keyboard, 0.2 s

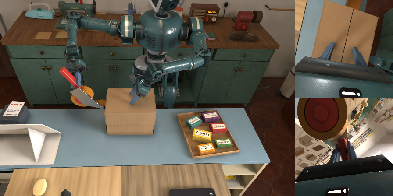R -310 756 854, 23 34 -91, 85 -52 3, 22. L -32 845 873, -51 86 -5, -8 1 100, 58. Base. Camera 1056, 4 69 72, 100 -6 0

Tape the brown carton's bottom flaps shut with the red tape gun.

R> d3 r11 x21 L> x1
